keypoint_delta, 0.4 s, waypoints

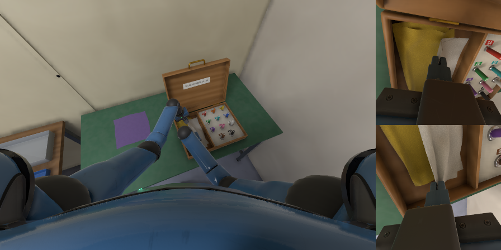R 57 827 335, 33 94 13, 87 -35 35, 2. L -12 826 511, 32 94 13, 87 -35 35, 2. Base. Head 0 60. Camera 903, 0 87 50, 100 0 0

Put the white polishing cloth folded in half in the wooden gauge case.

R487518495494502496486507493 L486519495486505495494501498 B500500500
